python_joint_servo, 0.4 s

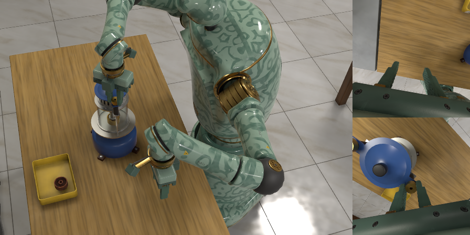R joints 142 -12 -103 64 -85 107 -14, 486 120 293, 0 0 -100, -79 62 0, 23. L joints 155 82 -113 110 161 -143 86, 427 442 270, 0 -1 -100, 2 -100 1, 55. Torso joints 171. Base. Camera 636 1118 1361, -22 -62 -75, -96 28 5
right.servo_j([2.471, -0.216, -1.794, 1.117, -1.487, 1.872, -0.249])
right.gripper.move(0.023)
left.servo_j([2.700, 1.437, -1.973, 1.913, 2.811, -2.496, 1.510])
left.gripper.move(0.055)
torso.move(0.171)
base.move(0.000, 0.000, 0.000)

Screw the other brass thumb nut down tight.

right.servo_j([2.500, -0.216, -1.833, 1.127, -1.418, 1.836, 0.621])
right.gripper.move(0.000)
left.servo_j([2.704, 1.437, -1.973, 1.914, 2.816, -2.501, 1.514])
